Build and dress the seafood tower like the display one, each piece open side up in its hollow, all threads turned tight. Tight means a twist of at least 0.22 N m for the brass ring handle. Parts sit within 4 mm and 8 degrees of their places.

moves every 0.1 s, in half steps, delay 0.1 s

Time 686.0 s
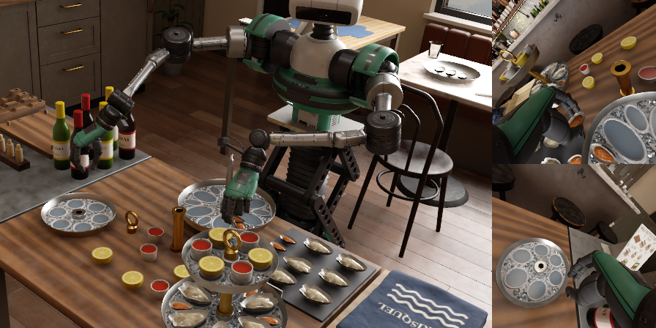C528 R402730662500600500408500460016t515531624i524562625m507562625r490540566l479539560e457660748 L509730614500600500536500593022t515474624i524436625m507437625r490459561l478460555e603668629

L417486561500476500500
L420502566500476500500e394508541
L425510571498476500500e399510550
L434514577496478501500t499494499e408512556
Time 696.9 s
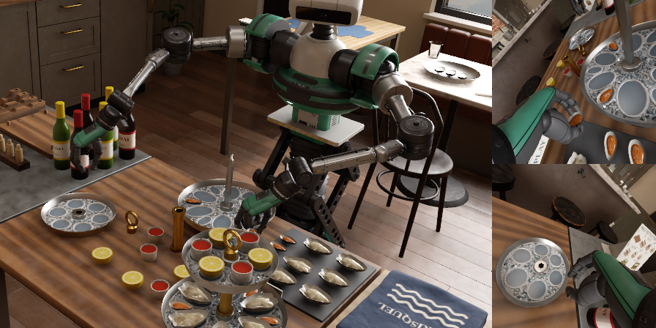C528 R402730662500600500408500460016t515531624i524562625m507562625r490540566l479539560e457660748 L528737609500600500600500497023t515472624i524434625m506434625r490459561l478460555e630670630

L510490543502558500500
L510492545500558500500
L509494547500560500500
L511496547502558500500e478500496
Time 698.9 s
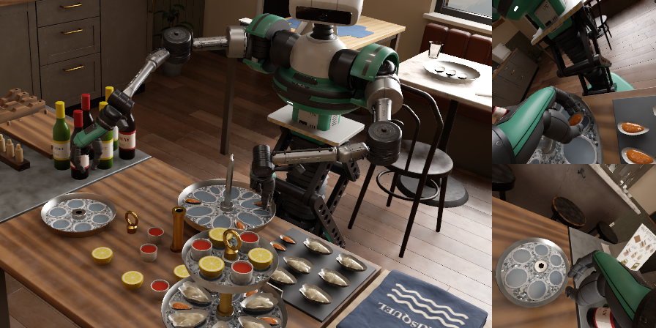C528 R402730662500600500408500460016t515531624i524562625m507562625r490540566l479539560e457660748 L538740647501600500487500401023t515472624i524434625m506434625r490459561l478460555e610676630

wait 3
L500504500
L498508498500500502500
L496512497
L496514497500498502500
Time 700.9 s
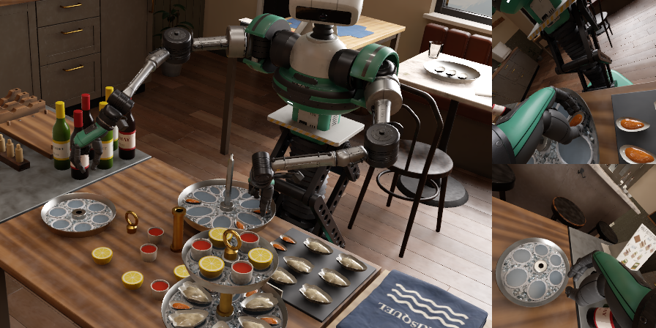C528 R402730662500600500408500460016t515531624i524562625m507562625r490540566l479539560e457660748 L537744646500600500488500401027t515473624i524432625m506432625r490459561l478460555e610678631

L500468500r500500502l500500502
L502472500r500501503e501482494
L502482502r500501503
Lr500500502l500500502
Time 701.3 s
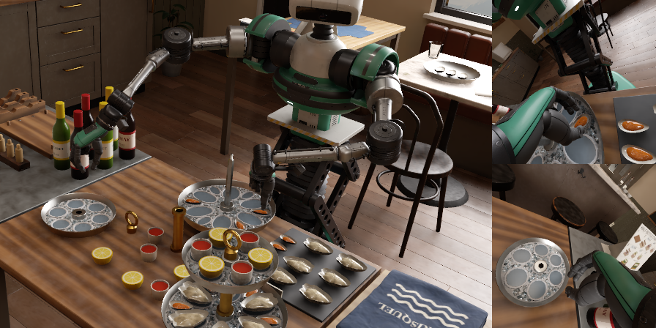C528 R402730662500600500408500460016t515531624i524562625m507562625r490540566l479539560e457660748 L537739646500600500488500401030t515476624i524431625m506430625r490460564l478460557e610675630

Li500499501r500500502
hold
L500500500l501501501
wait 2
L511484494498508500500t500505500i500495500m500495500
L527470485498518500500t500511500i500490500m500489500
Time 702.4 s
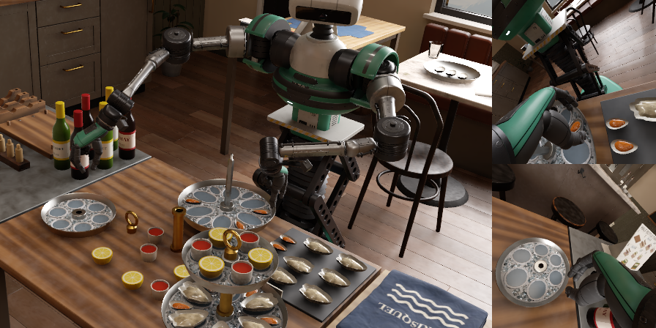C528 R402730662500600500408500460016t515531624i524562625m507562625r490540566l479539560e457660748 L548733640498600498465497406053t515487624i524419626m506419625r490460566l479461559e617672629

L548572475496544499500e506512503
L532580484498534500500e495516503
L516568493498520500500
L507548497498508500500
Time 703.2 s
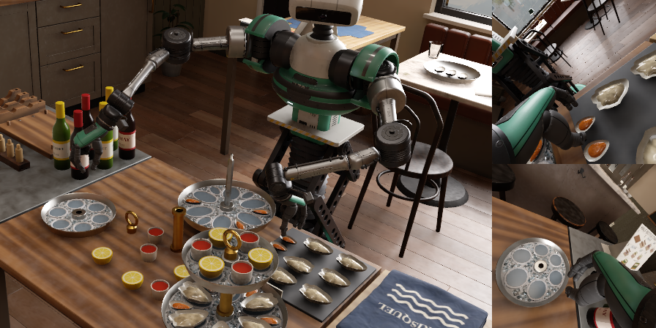C528 R402730662500600500408500460016t515531624i524562625m507562625r490540566l479539560e457660748 L558753635497600495438495422054t515488624i524419626m506419625r490460566l479461559e617677630

L500500500
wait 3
L500506500
L498516500
L498524502
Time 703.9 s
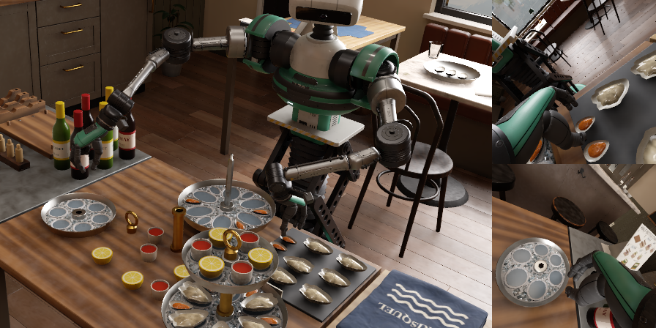C528 R402730662500600500408500460016t515531624i524562625m507562625r490540566l479539560e457660748 L558754635497600495438495422054t515488624i524419626m506419625r490460566l479461559e616678630

L500526500
L500522500
L500516500
L500508500
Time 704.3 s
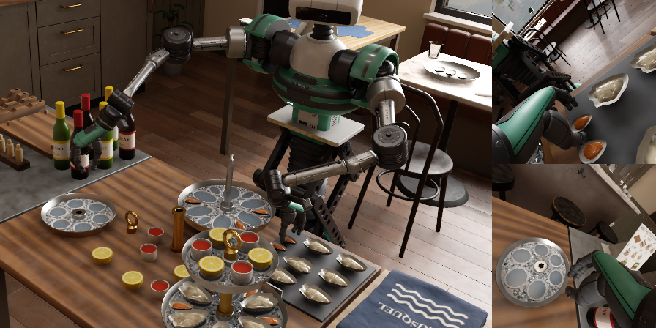C528 R402730662500600500408500460016t515531624i524562625m507562625r490540566l479539560e457660748 L557759635497600496438495421054t515488624i524419626m506419625r490460566l479461559e615680631

hold
L500500500
hold
hold
Li500500499
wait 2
Lt500495500i500505500m500505500
hold
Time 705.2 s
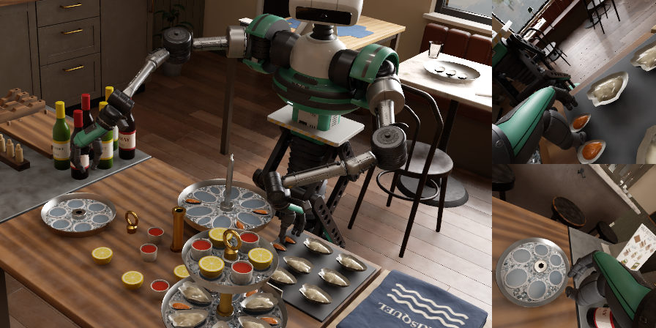C528 R402730662500600500408500460016t515531624i524562625m507562625r490540566l479539560e457660748 L557760635497600496438495422052t515487624i524420625m506420625r490460566l479461559e615680631

Lt500495500m500505500
Lt500496500i500504500m500505500
Lt500496500i500504500m500505500
Lt500496500i500504500m500505500
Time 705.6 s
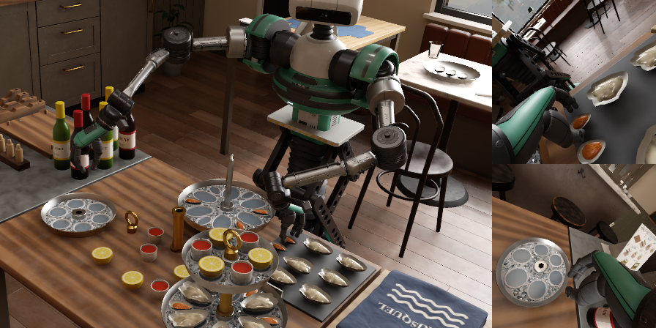C528 R402730662500600500408500460016t515531624i524562625m507562625r490540566l479539560e457660748 L557760634497600495438495422040t515481625i524427625m506427625r490460566l479461559e615680631

Lt500496500i500504500m500505500
Lt500495500i500504500m500505500
Lt500495500i500504500m500505500
Lt500495500i500504500m500505500
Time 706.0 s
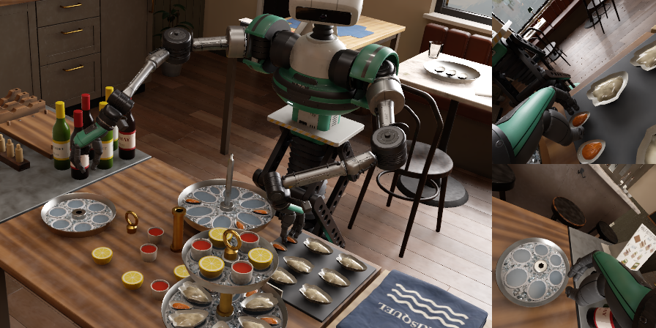C528 R402730662500600500408500460016t515531624i524562625m507562625r490540566l479539560e457660748 L557760634497600495438495422029t515476625i524431625m506433625r490460566l479461559e615680631

Lt500495500i500504500m500505500
Lt500498500i500504500m500503500
Lt500500499i500504500m500500499
Li500504500
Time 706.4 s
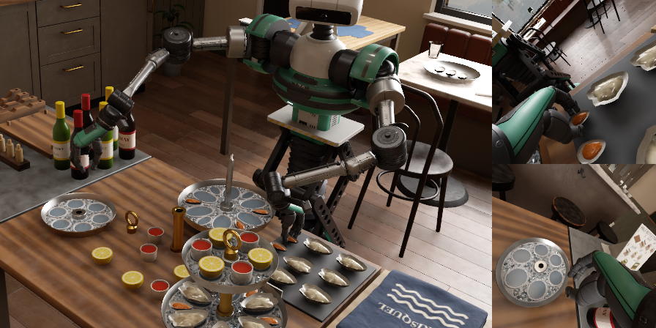C528 R402730662500600500408500460016t515531624i524562625m507562625r490540566l479539560e457660748 L557760635497600495438495422024t515475625i524436625m506435626r490460566l479461559e615680631

Lt500494499i499500500m500503499
Lt500492499r500499498l500500498
Lr500500497
Li500502499m500504499r500500497l500500497
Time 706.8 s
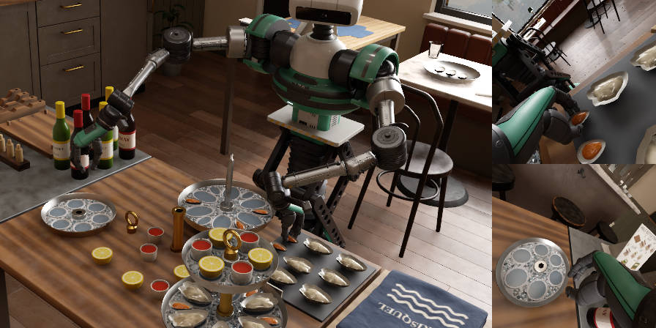C528 R402730662500600500408500460016t515531624i524562625m507562625r490540566l479539560e457660748 L557760634497600495438495421021t515471624i523435625m506436625r490460564l479461558e615680631

Lt500497499i500503499r500500497
Ll500499498
hold
L500488500
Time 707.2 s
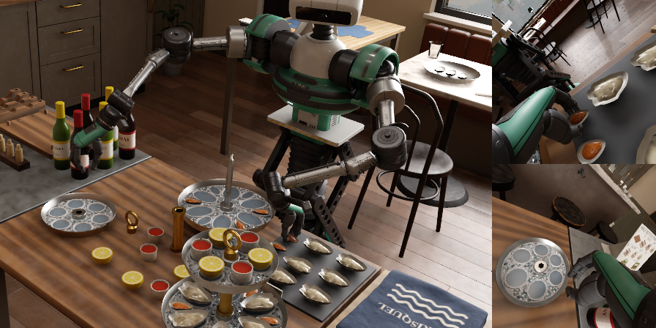C528 R402730662500600500408500460016t515531624i524562625m507562625r490540566l479539560e457660748 L557760635497600495438495422021t515472624i523436625m506437625r490460561l478460555e615680631

L500468500
L500442500500490500500
L500420500500474500500
L492414500500460500500e530466492
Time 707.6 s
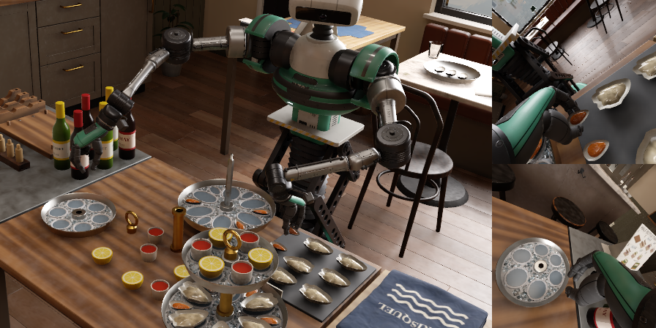C528 R402730662500600500408500460016t515531624i524562625m507562625r490540566l479539560e457660748 L557749634497600495445494416021t515472624i523436625m506437625r490460561l478460555e619676630

L478424500502450500500e518470493
L458442496502446500500
L436462494500444500500
L418478494500444498500
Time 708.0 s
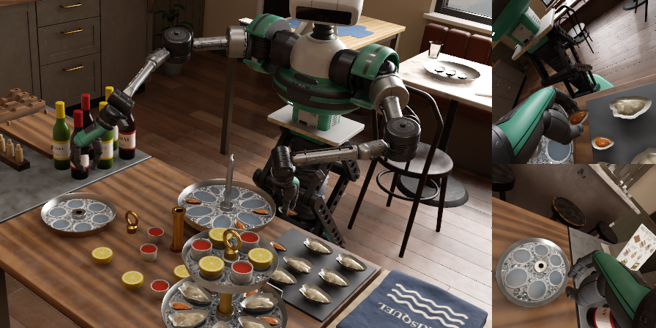C528 R402730662500600500408500460016t515531624i524562625m507562625r490540566l479539560e457660748 L549736634499600495481495402021t515472624i523436625m506437625r490460561l478460555e620672629

L405490494500444500500
L400498491500444500500
L400500491500444502500e444504506
L398500493498444502500e446500508
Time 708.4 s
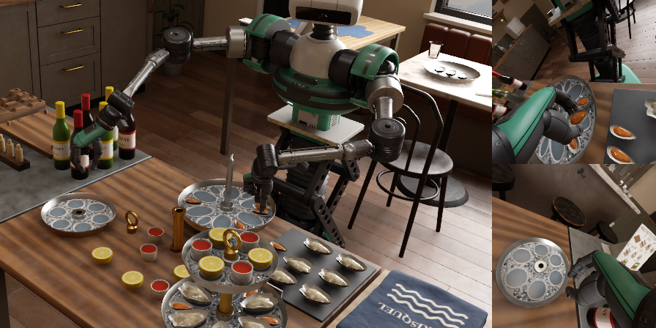C528 R402730662500600500408500460016t515531624i524562625m507562625r490540566l479539560e457660748 L528734632502600496522496403021t515472624i523436625m506437625r490460561l478460555e608673630

L398500493498442502500e446498508
L398502493498442502500
L398500491498444502500
L402500491498448502500
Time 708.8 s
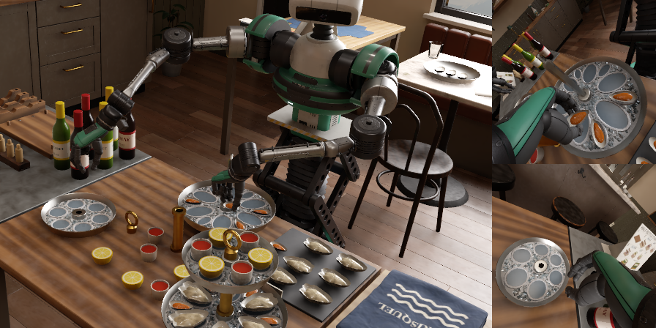C528 R402730662500600500408500460016t515531624i524562625m507562625r490540566l479539560e457660748 L504734630504600497564495423021t515472624i523436625m506437625r490460561l478460555e595673632

L412506493498452502500
L436518494498464502500
L470532498
L494534499498496502500
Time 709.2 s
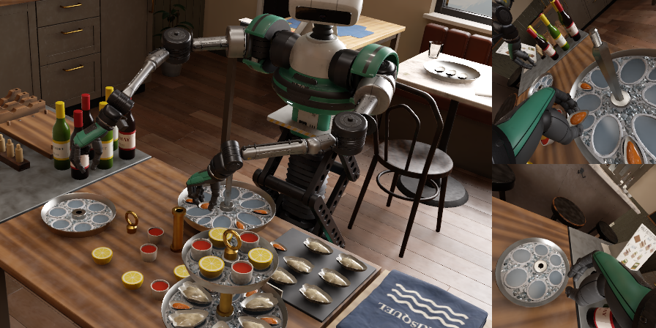C528 R402730662500600500408500460016t515531624i524562625m507562625r490540566l479539560e457660748 L493738630505600498579495438021t515472624i523436625m506437625r490460561l478460555e586675636

L502518498
hold
hold
hold
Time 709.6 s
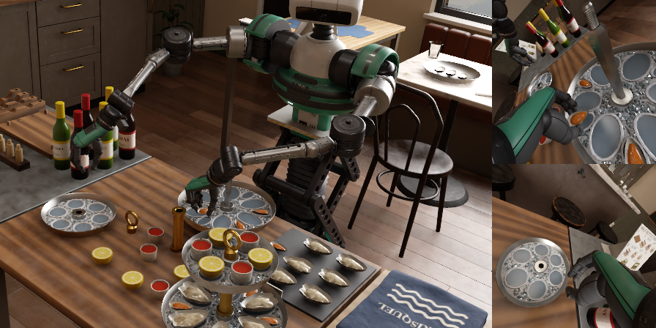C528 R402730662500600500408500460016t515531624i524562625m507562625r490540566l479539560e457660748 L493740629504600497579495439021t515472624i523436625m506437625r490460561l478460555e586676637

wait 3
L502504500
L502510498
L502514498500498500500
L500516498
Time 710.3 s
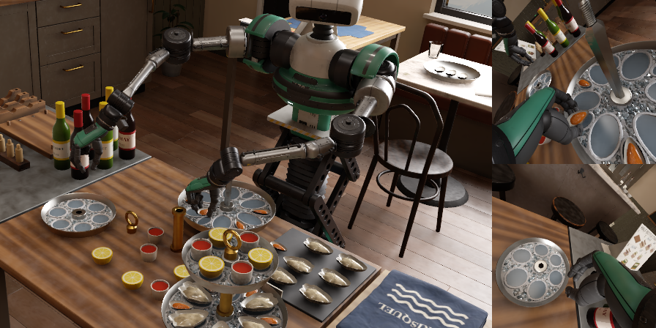C528 R402730662500600500408500460016t515531624i524562625m507562625r490540566l479539560e457660748 L493741629504600497579495439021t515472624i523436625m506437625r490460561l478460555e586677637

L500518498
L500516500
L502512500
L502508500
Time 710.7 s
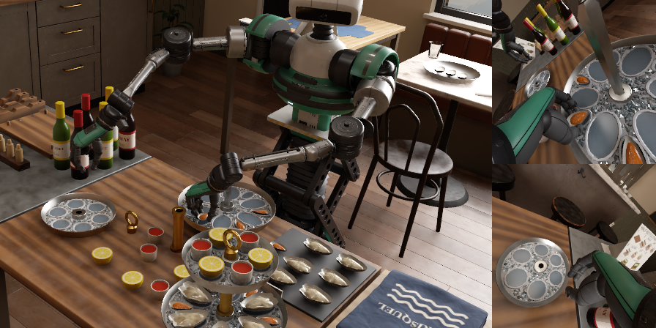C528 R402730662500600500408500460016t515531624i524562625m507562625r490540566l479539560e457660748 L493745629504600497579495439021t515472624i523436625m506437625r490460561l478460555e586679638

hold
L500502500
hold
hold
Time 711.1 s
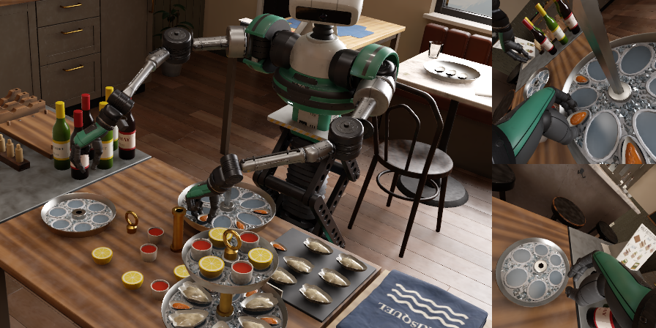C528 R402730662500600500408500460016t515531624i524562625m507562625r490540566l479539560e457660748 L493746629504600497579495439020t515473624i523437625m506438625r490460561l478460555e586679638

hold
L500500500
hold
L502498500
hold
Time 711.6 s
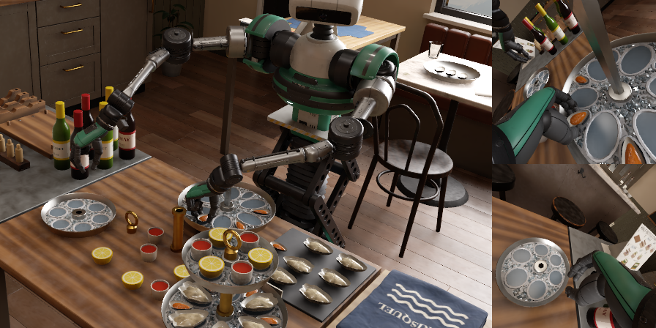C528 R402730662500600500408500460016t515531624i524562625m507562625r490540566l479539560e457660748 L493746629504600497579495439020t515473624i523437625m506438625r490460561l478460555e586679638

L500500500
hold
hold
L500498500i500501500r500499499
